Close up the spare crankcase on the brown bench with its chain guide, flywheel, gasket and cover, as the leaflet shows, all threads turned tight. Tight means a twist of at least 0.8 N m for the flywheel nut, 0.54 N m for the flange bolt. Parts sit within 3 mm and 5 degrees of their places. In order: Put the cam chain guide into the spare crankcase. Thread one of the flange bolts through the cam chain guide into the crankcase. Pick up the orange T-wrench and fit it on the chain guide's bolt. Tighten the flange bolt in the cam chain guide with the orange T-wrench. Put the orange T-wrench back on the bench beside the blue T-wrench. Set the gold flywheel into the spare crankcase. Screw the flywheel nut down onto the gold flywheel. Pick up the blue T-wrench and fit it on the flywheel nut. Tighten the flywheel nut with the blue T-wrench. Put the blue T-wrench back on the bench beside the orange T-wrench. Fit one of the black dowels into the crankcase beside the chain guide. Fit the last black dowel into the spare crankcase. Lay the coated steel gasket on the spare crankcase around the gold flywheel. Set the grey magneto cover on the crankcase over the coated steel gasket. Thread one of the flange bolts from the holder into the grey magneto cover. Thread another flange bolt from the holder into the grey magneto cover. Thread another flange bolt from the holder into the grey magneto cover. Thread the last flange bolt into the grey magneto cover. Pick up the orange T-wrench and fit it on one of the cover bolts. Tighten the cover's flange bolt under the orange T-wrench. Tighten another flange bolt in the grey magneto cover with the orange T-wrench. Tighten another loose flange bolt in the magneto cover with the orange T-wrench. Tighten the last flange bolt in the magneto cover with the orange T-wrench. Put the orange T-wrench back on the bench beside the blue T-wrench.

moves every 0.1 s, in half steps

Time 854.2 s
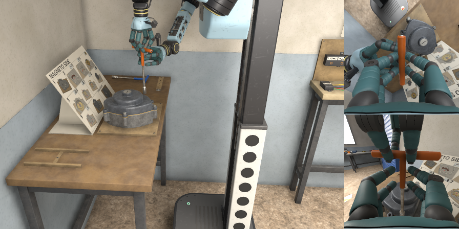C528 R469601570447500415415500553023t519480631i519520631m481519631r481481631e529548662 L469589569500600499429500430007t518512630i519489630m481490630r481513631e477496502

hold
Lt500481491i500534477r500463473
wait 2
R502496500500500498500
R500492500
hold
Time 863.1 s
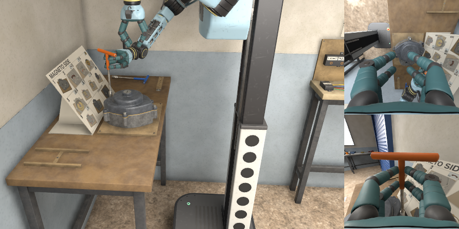C528 R432603563449499414414500551007t519489630i519512631m481512631r481489631e505554648 L465571527500600500400500506023t519520631i519480631m481480631r481519631e482490457

R502504498 L438510565500448500500
R502506500 L423514580500438502500
L410516594500428502500
L405520599500426502500
Rt500512495i500478488m500478488 L408520596500428502500
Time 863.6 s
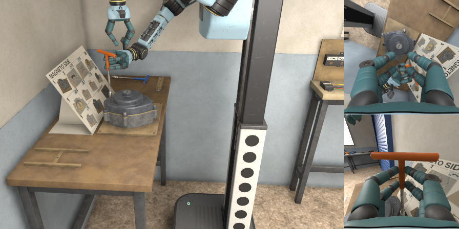C528 R432604562449499414414500551007t519489630i519512631m481512631r481489631e505554647 L448574543501600499407500463023t519520631i519480631m481480631r481520631e475494477

R502500500 L417522588503434503500
L430522575503442503500
L442524560503452503500
L458526542503466503500
L471526527500478502500
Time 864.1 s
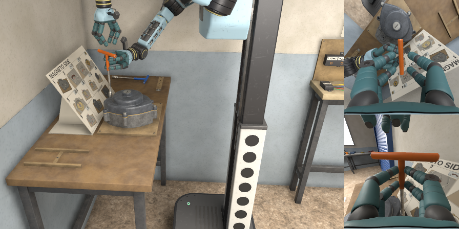C528 R432604563449499414414500551007t519489630i519512630m481512630r481489631e505554647 L433579559501600499429500429023t519520631i519480631m481480631r481520631e472504496

L487520513
L495512505
hold
L502500500
hold
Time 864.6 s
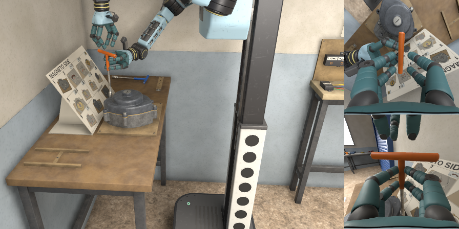C528 R432604563449499414414500551007t519489630i519512630m481512630r481489631e505554647 L431582561500600499433500426023t519520631i519480631m481480631r481520631e472507500

hold
hold
L505522497500502502500
L507542496500506502500
L507552496
L505544497
